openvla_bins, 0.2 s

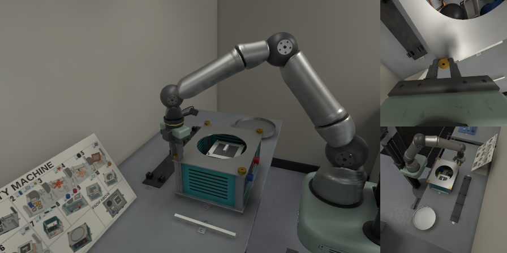R -48 102 880, 5 89 45, 67 30 -67, 27. Base. Camera 671, -5 -89 -44

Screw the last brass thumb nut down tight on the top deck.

128 128 128 128 130 129 0 128 128 128
